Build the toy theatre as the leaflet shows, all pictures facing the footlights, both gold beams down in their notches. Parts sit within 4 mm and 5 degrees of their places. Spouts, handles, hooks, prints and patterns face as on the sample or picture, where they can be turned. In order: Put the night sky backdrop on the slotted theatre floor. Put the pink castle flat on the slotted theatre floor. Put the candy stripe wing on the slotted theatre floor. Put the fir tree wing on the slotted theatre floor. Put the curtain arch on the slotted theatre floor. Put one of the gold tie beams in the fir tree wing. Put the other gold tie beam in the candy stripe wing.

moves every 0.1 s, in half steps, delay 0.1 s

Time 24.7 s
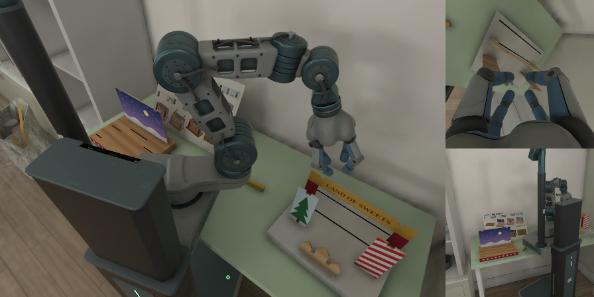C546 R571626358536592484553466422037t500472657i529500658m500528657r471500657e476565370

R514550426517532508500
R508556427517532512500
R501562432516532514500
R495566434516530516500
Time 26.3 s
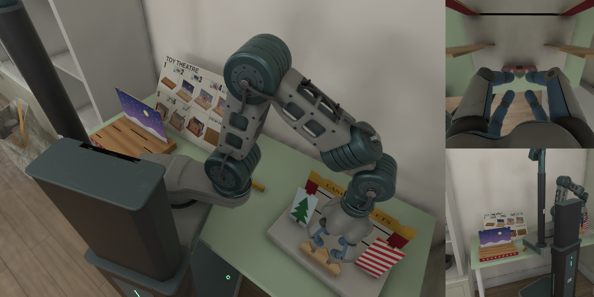C546 R568661323500600500505500400037t500472658i529500658m500528657r472500657e514558352

R498536498t500505500i494500500m500496500
R498542500t500505500i494500500m500496500r505500500
R498546500t500505500i494500500m500496500r505500500
R500546500t500505500i494500500m500496500r505500500
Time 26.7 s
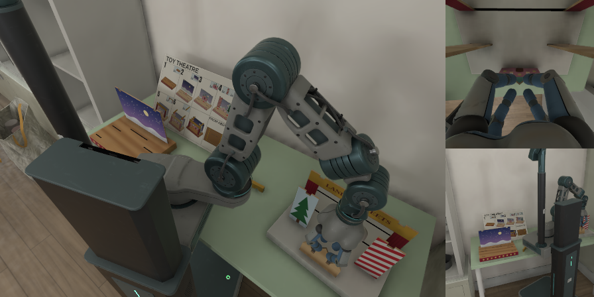C546 R568669323500600500505500400025t500479658i521500658m500523657r478500657e517559350

R500540500t500505500i494500500m500496500r505500500
R500530500t500505500i494500500m500496500r505500500
R500516500t500505500i494500500m500496500r505500500
Rt500505500i494500500m500495500r505500500
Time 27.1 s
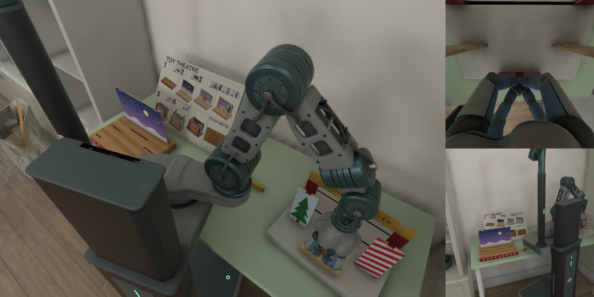C546 R568677323500600500505500400014t500485658i514500658m500518657r483500657e523561347

Ri499500499m500495500r499500500
Rt500503499i495500498m500498499r504500498
Rt500507496i488500493m500491495r511500494
Rt500511493i482500490m500485491r518500490
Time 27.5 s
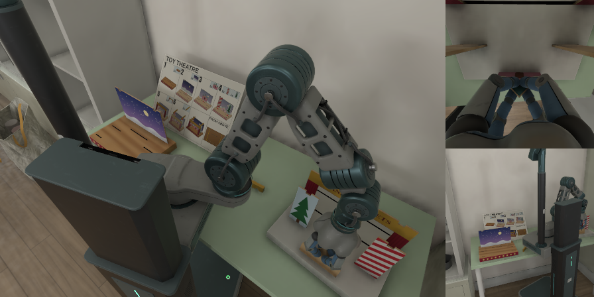C546 R568677323500600500505500400009t500488658i513500658m500516658r484500658e523561347

Rt500512493i481500488m500483490r519500489
Ri481500489r518500490
R500498500
R500486500i482500490m500485492
R500468500
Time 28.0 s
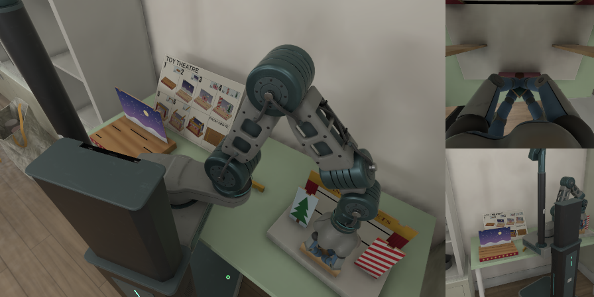C546 R568677323500600500505500400006t500489657i511500657m500514656r486500657e523561347

R498450502
R498434504498498498500e452488519
R495416511497492494500
R490400519497484490500
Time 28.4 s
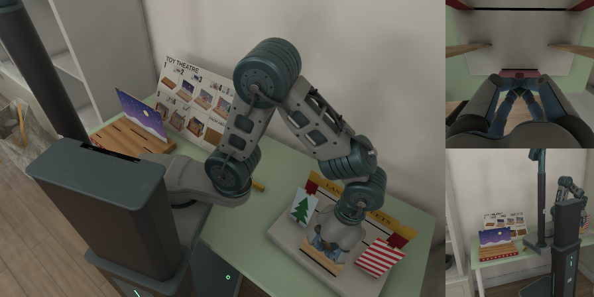C546 R568667323501600499505499400006t500489657i511500657m500514656r486500657e516559350

R486396534494476485500
R485400544492472483500
R481408548492468481500
R481414550492466481500
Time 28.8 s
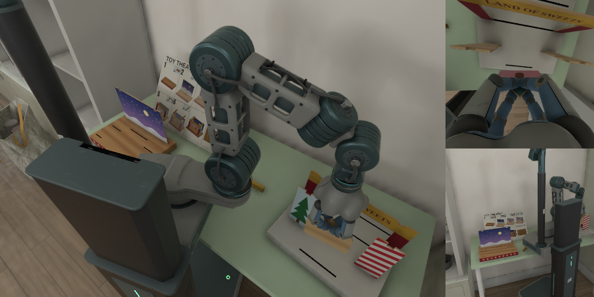C546 R565646329512599496520494402006t500489657i511500657m500514656r486500657e495558361

R478422553490466483500
R478428557490466483500e418538523
R478432561490466485500
R476434561490466485500
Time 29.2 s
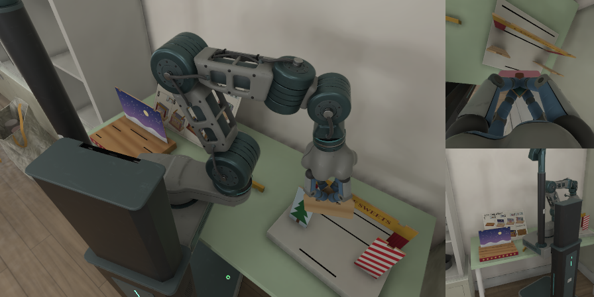C546 R561628340528596494542482411006t500489657i511500657m500514656r486500657e475566369

R475438567491464487500
R474442571491464487500
R474446577491464489500
R471450586493462491500
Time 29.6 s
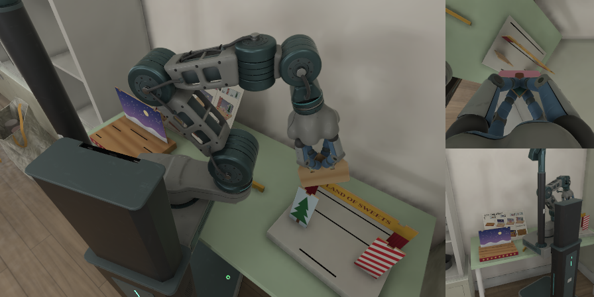C546 R556615354539592495560470426006t500489657i511500657m500514656r486500657e462575371

R468454592497460492500
R466458594499460494500
R464466598500460498500
R461474605502460500500
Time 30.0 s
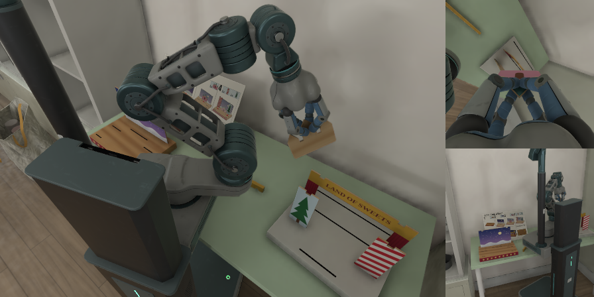C546 R549605373546589503576463446006t500489657i511500657m500514656r486500657e456581366

R457480603506460501500
R453484602509462505500
R449490600509462507500
R444494599509460509500
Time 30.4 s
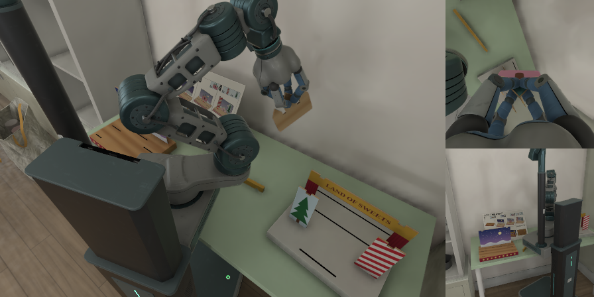C546 R541600392544589516587464465006t500489657i511500657m500514656r486500657e458582357

R438498591509460509500
R433502586509460511500
R426506580507462513500
R423506571507462513500
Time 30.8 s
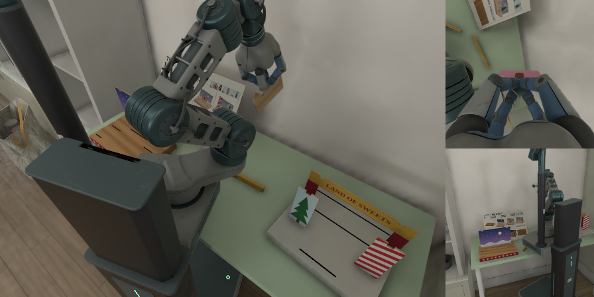C546 R526599414529590533596471492006t500489657i511500657m500514656r486500657e469581346

R416506561505462513500
R411508554504462514500e595502486
R406510546502462514500
R403510537502462514500
